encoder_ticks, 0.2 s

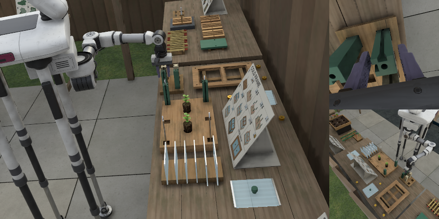R joints -84 94 90 108 86 89 81, 655 239 112, 0 0 -100, -97 26 0, 44. Torso joints 614. Base. Camera 363 -1466 1058, 13 82 -56, 97 -23 -11
1090,3121,3070,3280,3026,3059,2968,44,614,0,0,2048

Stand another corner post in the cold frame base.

1090,3121,3070,3280,3026,3059,2968,4,614,0,0,2048
